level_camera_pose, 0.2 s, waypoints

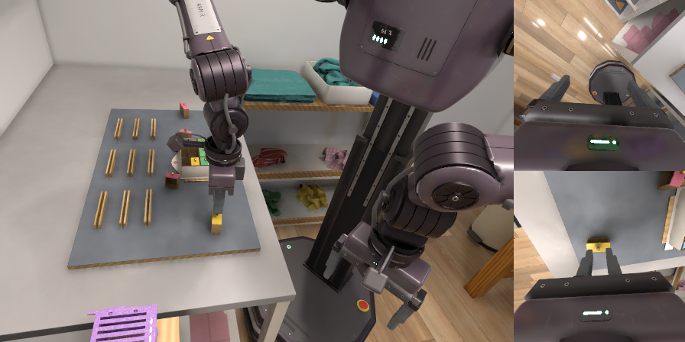R -18 476 482, 0 100 0, -11 0 99, 24. L 236 454 277, 0 100 0, -73 0 68, 110. Base. Camera 564, 9 62 78, 99 -14 0
R496619370500600500489500599024 L559613319500600500427500568110 B500500500

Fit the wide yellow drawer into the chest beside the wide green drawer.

R496619370500600500493500600024 L559613319500600500426500568110
